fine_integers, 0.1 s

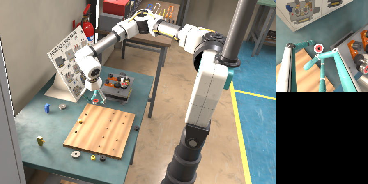R 542 -224 21, 6 -42 -91, -81 -55 20, 65, tips 0 -36 201, -38 -22 123, -30 21 201. Camera 86 879 918, 17 -80 -57, -95 -29 12
54175,-22389,2051,24671,-12458,3446,6484,0,-3598,20078,-3775,-2228,12280,-2994,2114,20073

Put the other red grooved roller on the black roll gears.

54158,-22492,1787,24638,-12427,3397,6249,0,-3498,19978,-3774,-2228,12180,-2894,1614,19973
